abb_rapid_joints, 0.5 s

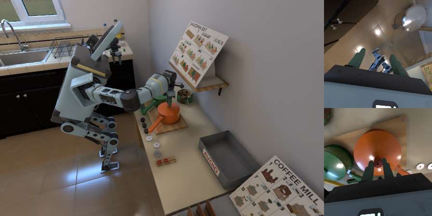R joints 134 54 -95 87 -84 95 34, 568 -365 909, 0 -1 -100, -3 -100 1, 25. L joints 125 99 -70 136 106 -106 -100, 300 424 935, -1 0 -100, 66 -75 -1, 70. Torso joints 313. Base. Camera 230 -1246 1602, 24 75 -62, 95 -31 -1
T_ROB_R: MoveAbsJ [134.5,54.2,-94.5,87.1,-84.1,95.2,34.4], vmax, fine, tool0;
T_ROB_R: g_MoveTo 24.7;
T_ROB_L: MoveAbsJ [125.0,99.2,-70.3,135.9,105.8,-105.6,-99.8], vmax, fine, tool0;
T_ROB_L: g_MoveTo 70.3;
Set_torso [313.2];
Set_base [0.0,0.0,0.0];

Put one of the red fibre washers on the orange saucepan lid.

T_ROB_R: MoveAbsJ [133.5,54.9,-94.5,88.2,-84.4,93.9,34.7], vmax, fine, tool0;
T_ROB_R: g_MoveTo 0.3;
Set_base [-0.1,0.0,0.0];
